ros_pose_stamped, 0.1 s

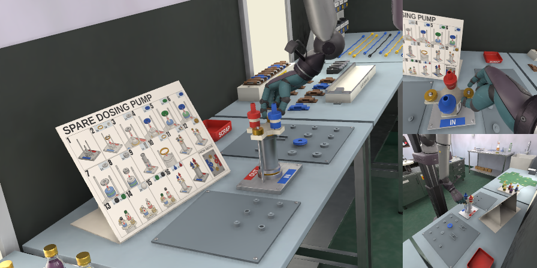R 490 -45 964, 19 44 -88, 92 -39 1, 18, tips 17 22 125, 15 67 125, 7 43 67, -10 41 60, -22 40 54. Base. Camera -13 1119 1369, 50 -80 -32, -86 -49 -13
pose: {position: {x: 0.4899, y: -0.0453, z: 0.9642}, orientation: {x: -0.807, y: -0.535, z: -0.209, w: 0.135}}
gripper: {position: 0.0178}
thumb: {thumb_x: 0.0167, thumb_y: 0.0224, thumb_z: 0.1247}
index: {index_x: 0.0155, index_y: 0.0671, index_z: 0.1248}
middle: {middle_x: 0.0065, middle_y: 0.0432, middle_z: 0.0675}
ring: {ring_x: -0.0099, ring_y: 0.0411, ring_z: 0.0600}
little: {little_x: -0.0218, little_y: 0.0400, little_z: 0.0545}
base: {forward: 0.0000, left: 0.0000, turn_left: 0.000}

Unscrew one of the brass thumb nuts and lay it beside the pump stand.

pose: {position: {x: 0.4854, y: -0.0458, z: 0.9635}, orientation: {x: -0.916, y: -0.319, z: -0.230, w: 0.081}}
gripper: {position: 0.0100}
thumb: {thumb_x: 0.0147, thumb_y: 0.0284, thumb_z: 0.1247}
index: {index_x: 0.0145, index_y: 0.0641, index_z: 0.1258}
middle: {middle_x: 0.0065, middle_y: 0.0432, middle_z: 0.0745}
ring: {ring_x: -0.0099, ring_y: 0.0401, ring_z: 0.0660}
little: {little_x: -0.0208, little_y: 0.0390, little_z: 0.0595}
base: {forward: -0.0001, left: 0.0000, turn_left: 0.000}
